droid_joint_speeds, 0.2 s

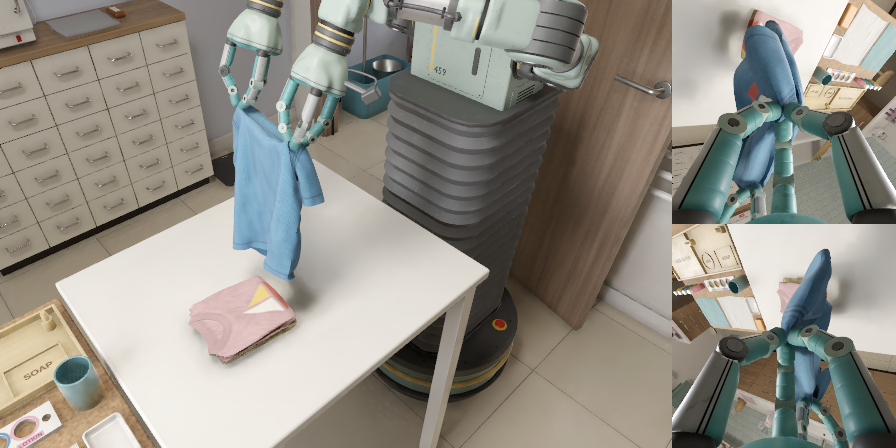R joints 116 19 -93 77 -120 101 70, 636 -75 1220, 45 5 -89, -66 69 -30, 2, tips 0 -5 147, 8 7 147, -8 7 147. L joints 118 20 -99 78 123 -95 -44, 637 83 1210, 45 -5 -89, 60 75 26, 2, tips 0 8 147, 8 -6 148, -8 -6 147. Torso joints 390. Base. Camera 1070 662 1642, -51 -57 -65, -74 67 0

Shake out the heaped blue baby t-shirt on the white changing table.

[-0.23, 0.11, 0.00, 0.35, -0.01, -0.04, 0.26, 0.77, 0.000, 0.000, 0.000, 0.000, 0.000, 0.000, 0.000, 0.000, 0.000, -0.08, 0.10, -0.22, 0.35, -0.03, 0.22, 0.14, 0.77, 0.000, 0.000, 0.000, 0.000, 0.000, 0.000, 0.000, 0.000, 0.000, -0.002, 0.000, 0.000, 0.00]
